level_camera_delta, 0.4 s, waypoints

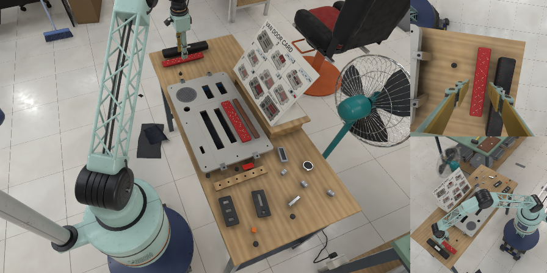R -132 956 1268, 0 100 0, -36 0 93, 60. Base. Camera 1036, 0 82 57, 100 0 0

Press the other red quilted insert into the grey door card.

R500536502 B500500500
